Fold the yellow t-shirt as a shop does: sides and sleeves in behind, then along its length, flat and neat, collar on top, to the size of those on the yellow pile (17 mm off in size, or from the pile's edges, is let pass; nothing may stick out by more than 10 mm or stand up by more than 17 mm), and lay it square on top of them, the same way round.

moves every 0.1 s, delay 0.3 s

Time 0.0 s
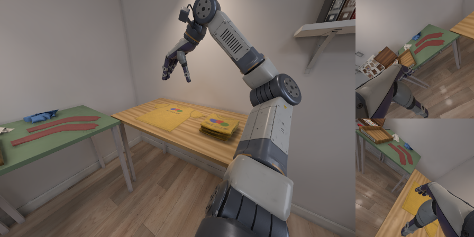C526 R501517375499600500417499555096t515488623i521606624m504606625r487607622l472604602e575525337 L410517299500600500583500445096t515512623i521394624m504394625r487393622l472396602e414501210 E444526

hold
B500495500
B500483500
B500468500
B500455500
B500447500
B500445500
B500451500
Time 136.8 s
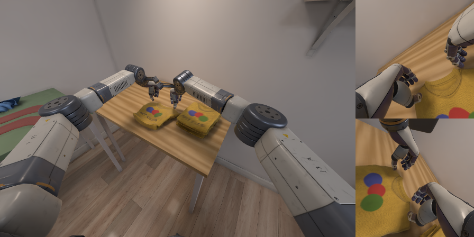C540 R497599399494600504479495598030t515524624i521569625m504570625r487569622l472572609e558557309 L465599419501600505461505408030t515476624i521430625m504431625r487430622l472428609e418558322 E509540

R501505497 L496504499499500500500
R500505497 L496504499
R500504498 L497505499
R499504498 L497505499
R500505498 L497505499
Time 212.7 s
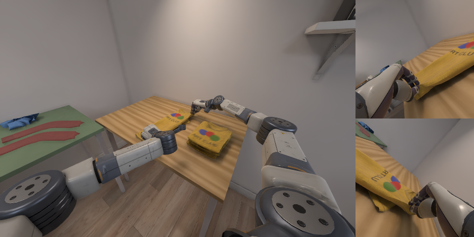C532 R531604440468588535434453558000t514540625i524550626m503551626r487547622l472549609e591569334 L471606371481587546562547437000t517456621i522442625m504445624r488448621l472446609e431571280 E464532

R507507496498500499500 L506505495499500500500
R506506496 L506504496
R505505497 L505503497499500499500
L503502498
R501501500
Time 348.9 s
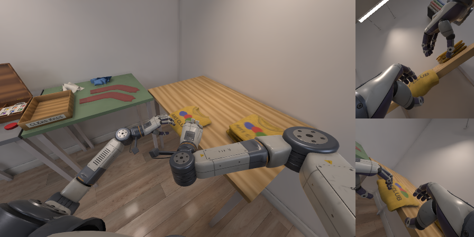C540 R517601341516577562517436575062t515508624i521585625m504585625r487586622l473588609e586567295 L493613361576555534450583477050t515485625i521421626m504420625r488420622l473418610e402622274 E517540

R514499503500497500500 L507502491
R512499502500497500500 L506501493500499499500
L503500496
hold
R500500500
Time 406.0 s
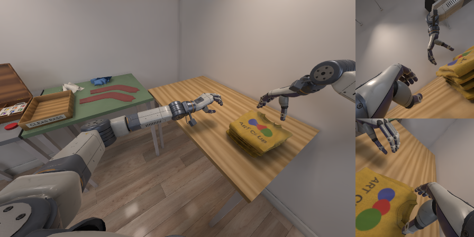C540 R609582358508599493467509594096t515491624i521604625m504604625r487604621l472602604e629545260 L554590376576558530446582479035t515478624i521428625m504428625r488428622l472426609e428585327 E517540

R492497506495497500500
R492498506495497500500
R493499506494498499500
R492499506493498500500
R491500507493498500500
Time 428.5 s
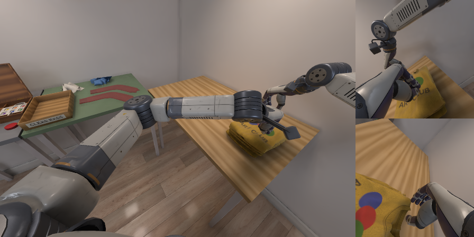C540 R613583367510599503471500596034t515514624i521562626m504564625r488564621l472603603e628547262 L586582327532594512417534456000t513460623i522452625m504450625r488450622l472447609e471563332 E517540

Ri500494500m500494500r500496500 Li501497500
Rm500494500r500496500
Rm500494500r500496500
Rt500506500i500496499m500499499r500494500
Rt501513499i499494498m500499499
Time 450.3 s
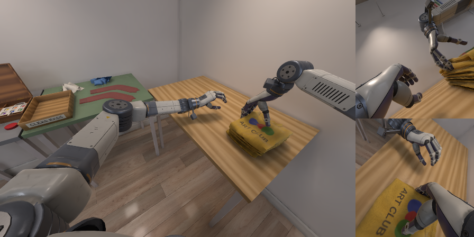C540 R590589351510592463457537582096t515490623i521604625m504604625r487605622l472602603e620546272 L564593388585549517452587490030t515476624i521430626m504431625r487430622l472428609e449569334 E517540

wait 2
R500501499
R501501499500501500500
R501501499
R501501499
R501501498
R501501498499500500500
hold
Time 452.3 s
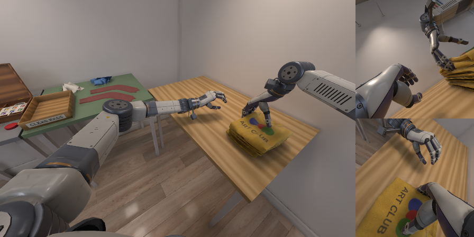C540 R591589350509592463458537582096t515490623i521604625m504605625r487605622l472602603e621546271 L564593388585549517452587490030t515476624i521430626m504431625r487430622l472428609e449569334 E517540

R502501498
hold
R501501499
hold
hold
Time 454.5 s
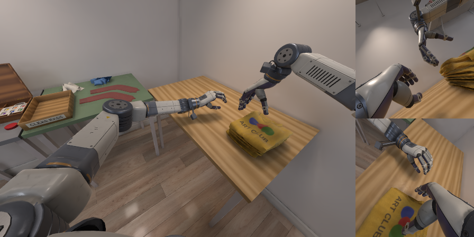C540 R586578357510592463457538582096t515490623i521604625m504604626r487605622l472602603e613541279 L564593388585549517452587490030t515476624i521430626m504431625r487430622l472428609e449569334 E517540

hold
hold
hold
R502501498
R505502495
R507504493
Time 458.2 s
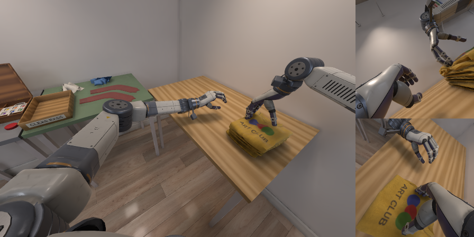C540 R593586348509592463458537582096t515490623i521604625m504604626r487605622l472602603e622545269 L564593388585549517452587490030t515476624i521430626m504431625r487430622l472428609e449569334 E517540

hold
Rm500500499
hold
R499501501
R499501502
R499501502499499500500
R499501502m500500501
R499501501r499500500
Rm500501501
hold
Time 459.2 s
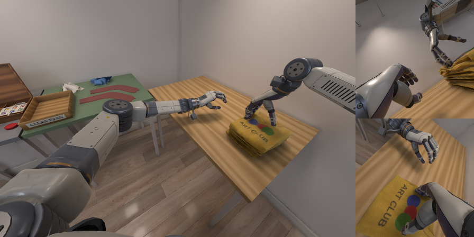C540 R593587349509592463457538582096t515490623i521604625m504604625r488605622l472602603e622545270 L564593388585549517452587490030t515476624i521430626m504431625r487430622l472428609e449569334 E517540

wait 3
R500501500
R500500500m500500499r500500499
R500497500
R500494501500501500500
R500492501
R500490501r500500501
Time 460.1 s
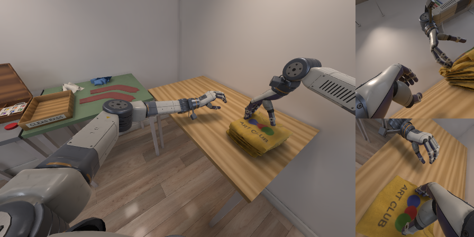C540 R593587349510592462457538582096t515490623i521604625m504604625r487604621l472602603e622545270 L564593388585549517452587490030t515476624i521430626m504431625r487430622l472428609e449569334 E517540

R499489502
R497488505
R495487507
R495487507
R495489507
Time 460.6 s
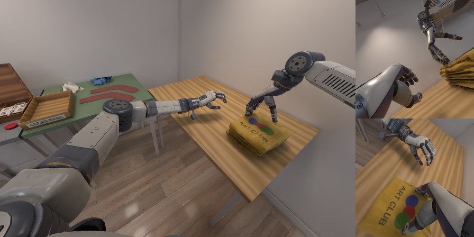C540 R593582350509592462458538582096t515490623i521604625m504604625r487605622l472602603e621543271 L564593388585549517452587490030t515476624i521430626m504431625r487430622l472428609e449569334 E517540

R495490508
R495490508
R495491508
R495493508
R496494507
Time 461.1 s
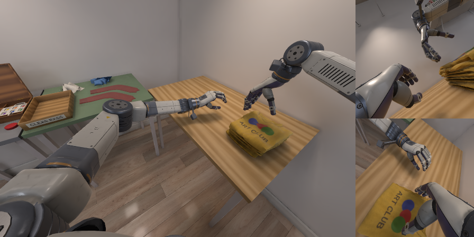C540 R590576354509592462458538582096t515490623i521604625m504605625r487605622l472602603e616540275 L564593388585549517452587490030t515476624i521430626m504431625r487430622l472428609e449569334 E517540

R497496506
R498497504
R499499502
hold
hold
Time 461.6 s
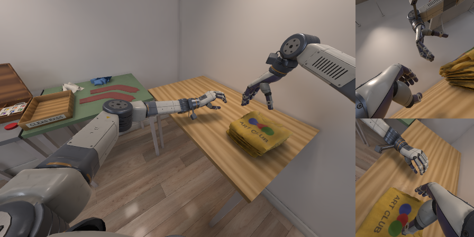C540 R588572357509592462458538582096t515490623i521604625m504605625r487605622l472602603e611538279 L564593388585549517452587490030t515476624i521430626m504431625r487430622l472428609e449569334 E517540

R503502504
R507503508
R510506511
R512507512
R513509513
R513511512501499500500
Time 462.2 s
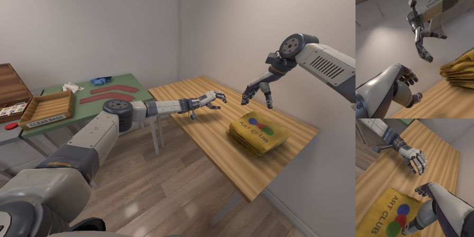C540 R589573359509592462458538582096t515490623i521604625m504605625r487605622l472602603e609538281 L564593388585549517452587490030t515476624i521430626m504431625r487430622l472428609e449569334 E517540

R511513510
R510515509
R507515506
R505515503
R504516500
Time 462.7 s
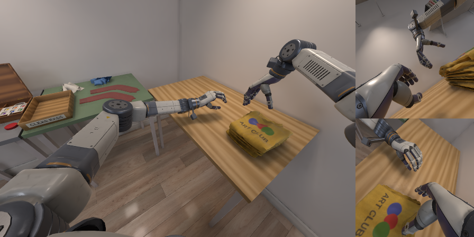C540 R596578365509592463457537582096t515490623i521604625m504605625r487605622l472602603e604541285 L564593388585549517452587490030t515476624i521430626m504431625r487430622l472428609e449569334 E517540

R504516499e506504497
R504514498
R502510498
R501506498
hold
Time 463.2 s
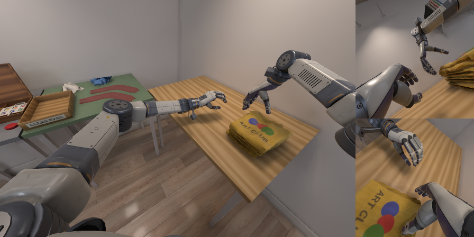C540 R598586367510593463457537582096t515490623i521604625m504605625r487605622l472602603e604545286 L564593388585549517452587490030t515476624i521430626m504431625r487430622l472428609e449569334 E517540

hold
hold
hold
R501501498
R502501496
R503500495
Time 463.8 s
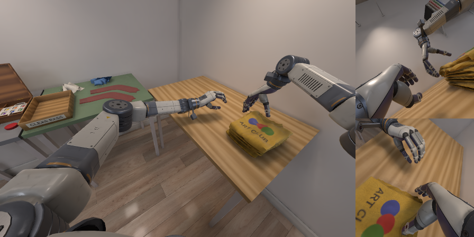C540 R599589366510593463457537582096t515490623i521604625m504605625r487605622l472602603e606546285 L564593388585549517452587490030t515476624i521430626m504431625r487430622l472428609e449569334 E517540

R502500495
R502500496
R502500496500501500500
R502500496
R503500495
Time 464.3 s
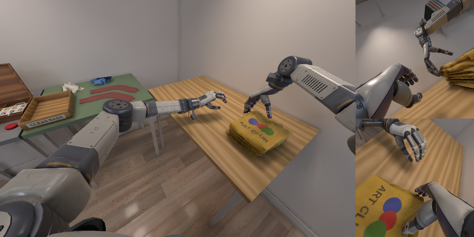C540 R600589364510593463457537582096t515490623i521604625m504605625r487605622l472602603e609546283 L564593388585549517452587490030t515476624i521430626m504431625r487430622l472428609e449569334 E517540

R503500495
R502501496
R502501496499500500500
R503501496
R503500496
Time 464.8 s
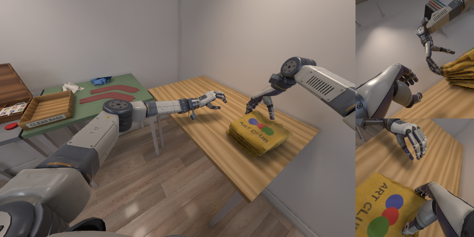C540 R601590362509593463457537583096t515490623i521604625m504605625r487605622l472602603e612546280 L564593388585549517452587490030t515476624i521430626m504431625r487430622l472428609e449569334 E517540

R503500495
R503501495m500499501
R503501495m500498501
R503501495
R502501496m500496501
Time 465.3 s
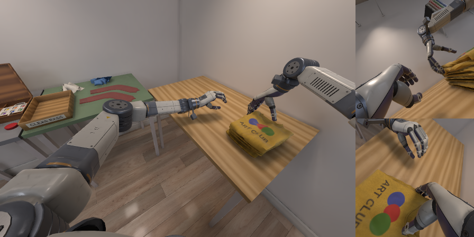C540 R603590359509592463457538582096t515490623i521604625m504606624r487605622l472602603e614546279 L564593388585549517452587490030t515476624i521430626m504431625r487430622l472428609e449569334 E517540

hold
hold
hold
R501501499m501497501
hold
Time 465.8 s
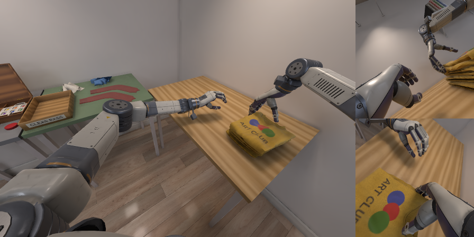C540 R604590358509592463458537582096t515490623i521604625m504605625r487605622l472602603e616547277 L564593388585549517452587490030t515476624i521430626m504431625r487430622l472428609e449569334 E517540

R500500500m501496501
R499498501
R498497503
R496496505
R495495508m500500499
R494494509m499502499
R494493509
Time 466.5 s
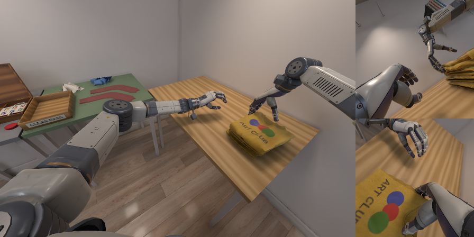C540 R603589359509592463458538582096t515490623i521604625m505602626r487605622l472602603e615546277 L564593388585549517452587490030t515476624i521430626m504431625r487430622l472428609e449569334 E517540

R494491509
R496489506m500501500
R498488503
R500488502
R500489501
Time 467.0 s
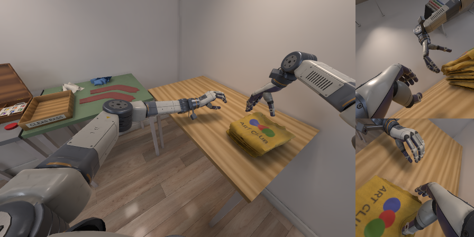C540 R600585363509592462458538582096t515490623i521604625m504604625r487605622l472602603e609545282 L564593388585549517452587490030t515476624i521430626m504431625r487430622l472428609e449569334 E517540

R500489500
R500489500
R500491500
R500493500
R500495500
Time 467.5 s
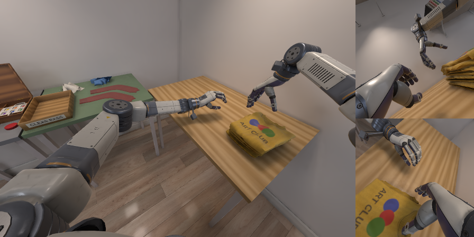C540 R600579364509592463458538582096t515490623i521604625m504604625r487605622l472602603e606542284 L564593388585549517452587490030t515476624i521430626m504431625r487430622l472428609e449569334 E517540

R500498500
hold
hold
R500503501
R500505502500501499500
R500507503
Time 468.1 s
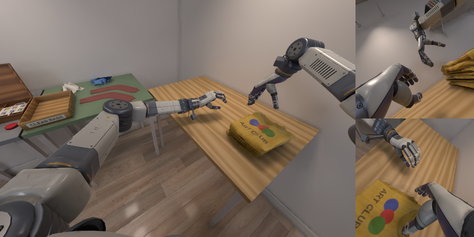C540 R600576364509592463458538582096t515490623i521604625m504604625r487605622l472602603e605540284 L564593388585549517452587490030t515476624i521430626m504431625r487430622l472428609e449569334 E517540

R500509503501502499500
R500511503
R500512503500502500500
R500513502500502500500
R500514501e504503498
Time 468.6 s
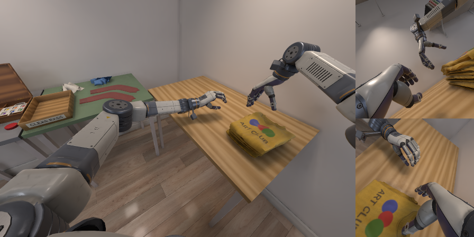C540 R600580365510592463460538583096t515490623i521604625m504604625r487605622l472602603e605541285 L564593388585549517452587490030t515476624i521430626m504431625r487430622l472428609e449569334 E517540

R501515500
R501514499
R500514499
R500513499
R501511499
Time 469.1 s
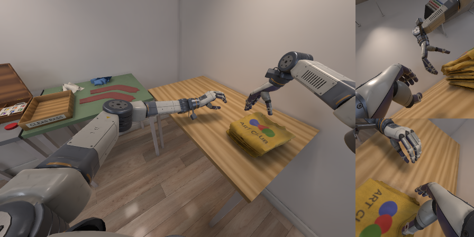C540 R600587366509592463461538584096t515490623i521604625m504604625r487605622l472602603e606544284 L564593388585549517452587490030t515476624i521430626m504431625r487430622l472428609e449569334 E517540

R501508498
R501504499
hold
hold
hold
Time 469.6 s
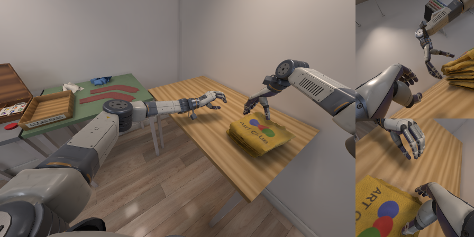C540 R600593365509592463461538584096t515490623i521604625m504604625r487605622l472602603e609547283 L564593388585549517452587490030t515476624i521430626m504431625r487430622l472428609e449569334 E517540

R500500499
R501500496
R503500495
R503500495
R503500495
R502499495
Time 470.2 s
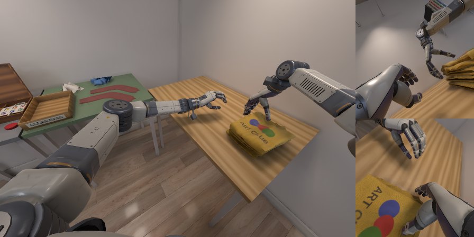C540 R601593364509592463461538584096t515490623i521604625m504604625r487605622l472602603e610548282 L564593388585549517452587490030t515476624i521430626m504431625r487430622l472428609e449569334 E517540

R502499496
R502499496
R502500497
R502499497
R501498497
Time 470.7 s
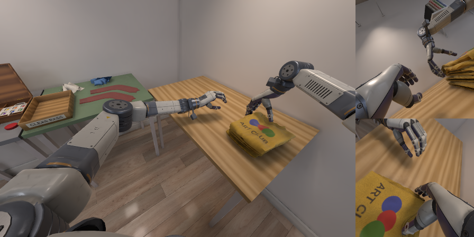C540 R602593362509592463461538584096t515490623i521604625m504604625r487605622l472602603e613548280 L564593388585549517452587490030t515476624i521430626m504431625r487430622l472428609e449569334 E517540

R501497497
R501496497
R501495498
R501495499
hold
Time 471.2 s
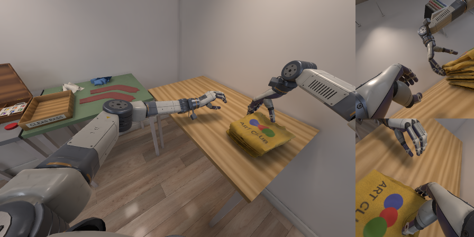C540 R603592360509592463461538584096t515490623i521604625m504604625r487605622l472602603e614547278 L564593388585549517452587490030t515476624i521430626m504431625r487430622l472428609e449569334 E517540

hold
hold
R500500499
R501499498
R501499497
R501499497501500499500
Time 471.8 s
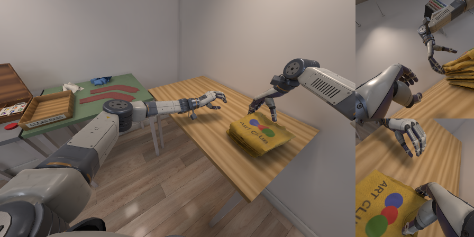C540 R603590360509592463461538584096t515490623i521604625m504604625r487605622l472602603e615547278 L564593388585549517452587490030t515476624i521430626m504431625r487430622l472428609e449569334 E517540

R501499497
R502499497500500500500
R502499497
R501500497
R501500496
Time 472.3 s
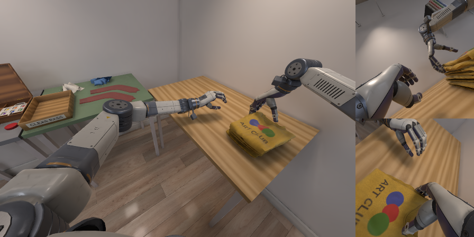C540 R604590358510593464462537585096t515490623i521604625m504604625r487605622l472602603e617547276 L564593388585549517452587490030t515476624i521430626m504431625r487430622l472428609e449569334 E517540

R501500496
R502500496
R501500497
R501500497
hold
